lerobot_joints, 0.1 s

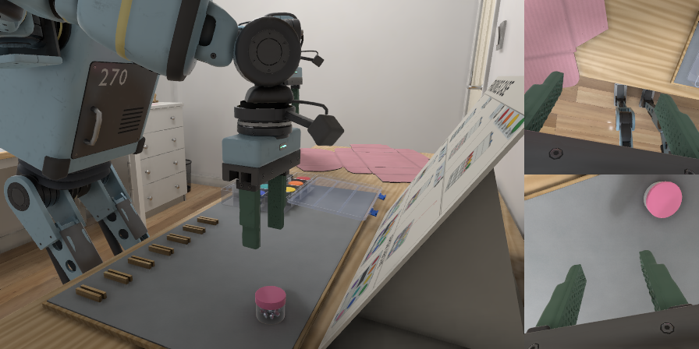R joints 117 48 -113 73 -81 72 -145, 577 -386 82, -1 1 -100, -21 -98 -1, 54. L joints 118 46 -96 112 90 -85 57, 472 205 170, 6 -1 -100, -15 -99 0, 90. Torso joints 440. Base. Camera 698 -790 265, -28 92 -26, 96 29 0
{"right_j1.pos": 117.0, "right_j2.pos": 47.6, "right_j3.pos": -113.0, "right_j4.pos": 73.4, "right_j5.pos": -80.5, "right_j6.pos": 72.0, "right_j7.pos": -144.6, "right_grip.pos": 49, "left_j1.pos": 118.2, "left_j2.pos": 46.4, "left_j3.pos": -96.2, "left_j4.pos": 111.8, "left_j5.pos": 89.7, "left_j6.pos": -84.7, "left_j7.pos": 56.5, "left_grip.pos": 82, "t1.pos": 439.7, "forward.pos": 0.0, "left.pos": 0.0, "turn_left.pos": 0.0}

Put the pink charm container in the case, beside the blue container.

{"right_j1.pos": 114.8, "right_j2.pos": 46.8, "right_j3.pos": -111.5, "right_j4.pos": 62.8, "right_j5.pos": -79.0, "right_j6.pos": 73.1, "right_j7.pos": -153.8, "right_grip.pos": 49, "left_j1.pos": 118.2, "left_j2.pos": 46.4, "left_j3.pos": -96.3, "left_j4.pos": 111.8, "left_j5.pos": 89.7, "left_j6.pos": -84.7, "left_j7.pos": 56.5, "left_grip.pos": 82, "t1.pos": 439.7, "forward.pos": 0.1, "left.pos": -0.2, "turn_left.pos": 0.0}
